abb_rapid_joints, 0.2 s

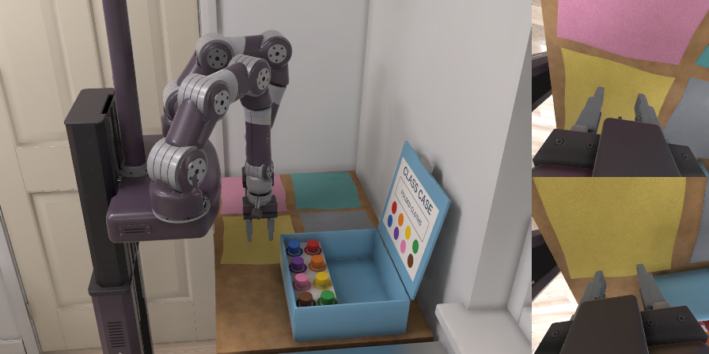R joints -50 39 37 103 -6 1 -35, 265 44 72, 0 0 -100, 100 1 0, 50. L joints 8 36 42 120 0 -18 83, 274 217 73, 0 0 -100, 100 1 0, 50. Torso joints 876. Base. Camera 163 -1272 1009, 8 87 -49, 100 -10 -1
T_ROB_R: MoveAbsJ [-49.6,39.1,36.7,102.8,-5.5,1.2,-35.3], vmax, fine, tool0;
T_ROB_R: g_MoveTo 49.7;
T_ROB_L: MoveAbsJ [7.6,36.0,41.8,119.8,0.1,-18.0,82.9], vmax, fine, tool0;
T_ROB_L: g_MoveTo 49.5;
Set_torso [876.1];
Set_base [0.0,0.0,0.0];

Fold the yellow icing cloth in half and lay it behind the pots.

T_ROB_R: MoveAbsJ [-49.8,38.7,37.2,102.7,-5.7,1.1,-34.9], vmax, fine, tool0;
T_ROB_L: MoveAbsJ [7.6,35.8,42.0,120.1,0.0,-18.4,82.9], vmax, fine, tool0;
Set_base [2.4,0.0,0.0];
